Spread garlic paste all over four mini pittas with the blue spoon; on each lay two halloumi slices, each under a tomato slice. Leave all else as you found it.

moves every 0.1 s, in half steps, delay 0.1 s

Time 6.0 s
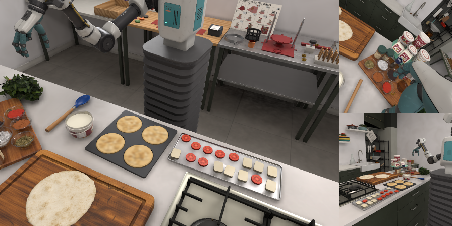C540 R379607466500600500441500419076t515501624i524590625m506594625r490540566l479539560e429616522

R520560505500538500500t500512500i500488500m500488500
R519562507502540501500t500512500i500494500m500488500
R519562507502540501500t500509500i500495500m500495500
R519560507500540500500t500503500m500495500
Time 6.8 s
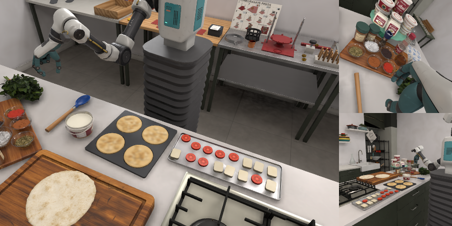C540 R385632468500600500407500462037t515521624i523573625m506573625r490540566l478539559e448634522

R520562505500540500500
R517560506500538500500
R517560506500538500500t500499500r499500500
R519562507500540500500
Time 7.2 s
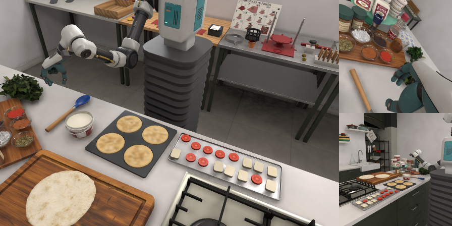C540 R388646469500600500401500489039t515520624i524574625m506574625r491540566l479539560e456639523

R519560507502540501500
R519560507502540501500
R517560506500540500500
R517564506500538500500
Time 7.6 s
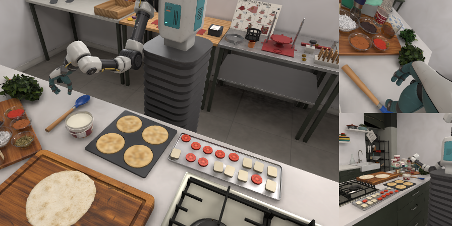C540 R391657470500600500401500514039t515519624i524574625m506574625r490540566l479539560e462641524

R517570506500534500500
R514568504500526500500
R510558503500516500500
R504540500
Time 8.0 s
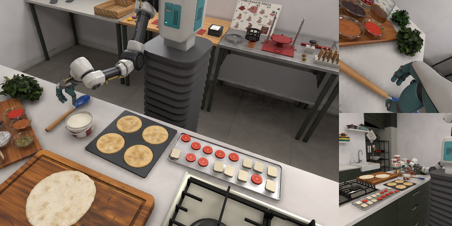C540 R394673471501600500408500538039t515519624i524574625m506574625r490540566l479539560e464642525

R503518502499502502500
hold
hold
R503496499
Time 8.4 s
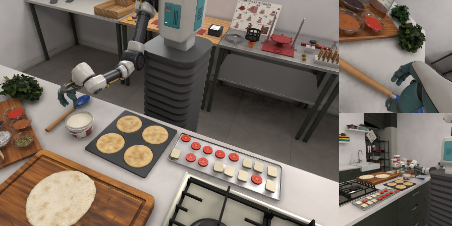C540 R394677472500600500408500540039t515519624i524574625m506574625r490540566l479539560e464643526

hold
R502500501
R502504501
R501508503
R502508501
R503508502
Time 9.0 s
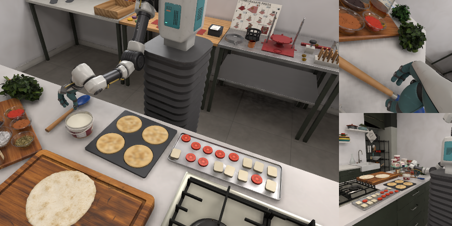C540 R394678472500600500408500540039t515519624i524574625m506574625r490540566l479539560e464643526

R503508502
R503510502
R502508501
R502508501
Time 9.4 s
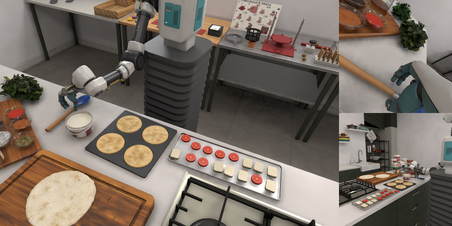C540 R394681472500600500408500540039t515519624i524574625m506574625r490540566l479539560e465644526

R503508499
R503506499
R503504499
R502502501
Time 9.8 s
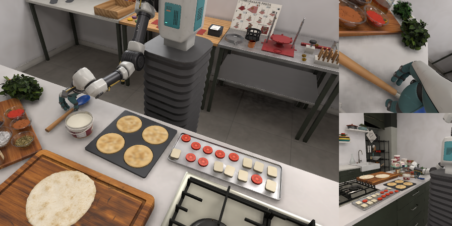C540 R394683472500600500408500540039t515519624i524574625m506574625r490540566l479539560e465644527

R503502502
R503502502
R503502499
R502496501
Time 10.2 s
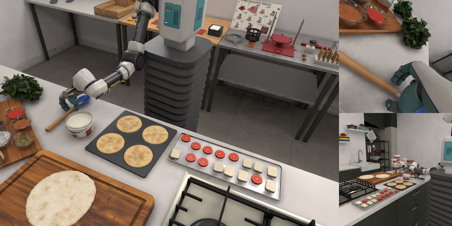C540 R394685472500600500408500540039t515519624i524574625m506574625r490540566l479539560e465644527

hold
hold
hold
hold
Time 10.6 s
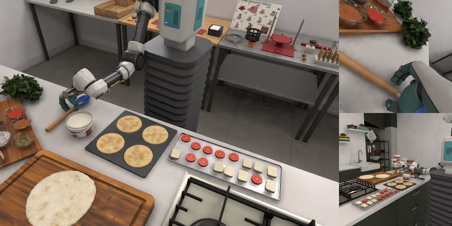C540 R394685472500600500408500540039t515519624i524574625m506574625r490540566l479539560e464644527

R504496500
Rt500501500i500498500m500499500
Rt500505500i500495500m500495500
Ri500495500
Rt500505500i500495500m500495500
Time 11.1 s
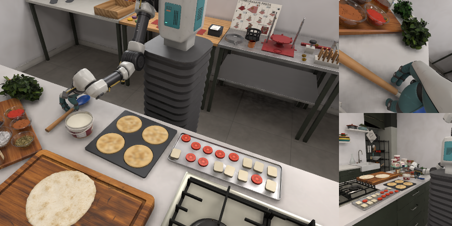C540 R394684472500600500408500540034t515522624i524571626m506571625r490540566l479539560e465644527

Rt500504500i500495500m500495500
Rt500504500i500495500m500495500
Rt500504500i500494500m500495500
Rt500505500i500494500m500495500
